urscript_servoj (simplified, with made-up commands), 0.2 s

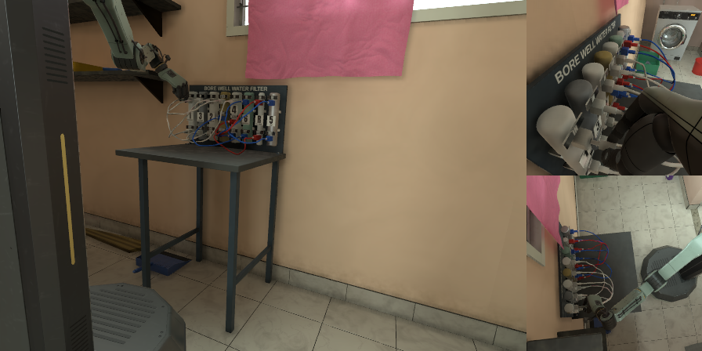R joints -23 53 57 -40 -101 126, 824 148 969, 54 4 -84, -20 -97 -17, 1, tips 20 41 148, 22 68 150, 8 54 76, -13 52 68. Torso joints 594. Base. Camera -565 -648 887, 95 23 -20, 24 -97 5
servoj([-0.3952, 0.9219, 0.9939, -0.6917, -1.7604, 2.2061])
rq_move(254)
set_thumb([0.020, 0.041, 0.148])
set_index([0.022, 0.068, 0.150])
set_middle([0.008, 0.054, 0.076])
set_ring([-0.013, 0.052, 0.068])
set_torso([0.594])
set_base([0.000, 0.000, 0.0000])

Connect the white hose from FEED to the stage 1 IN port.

servoj([-0.3918, 0.9373, 0.9621, -0.6886, -1.7453, 2.2136])
rq_move(255)
set_thumb([0.023, 0.060, 0.142])
set_index([0.025, 0.049, 0.143])
set_middle([0.008, 0.053, 0.076])
set_base([0.000, 0.000, -0.0002])
